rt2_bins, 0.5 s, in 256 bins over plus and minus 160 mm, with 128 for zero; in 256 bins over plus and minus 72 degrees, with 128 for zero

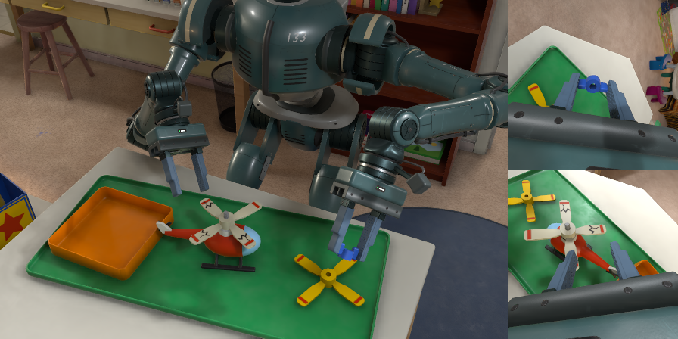R 518 6 156, 54 54 -65, 83 -45 32, 52. L 577 339 191, 70 -8 -71, 46 -71 53, 42. Base. Camera 1170 477 848, -69 -35 -64, -43 90 -3

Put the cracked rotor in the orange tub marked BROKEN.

0 123 162 129 141 147 104 135 128 128 128 128 128 128 165 128 128 128
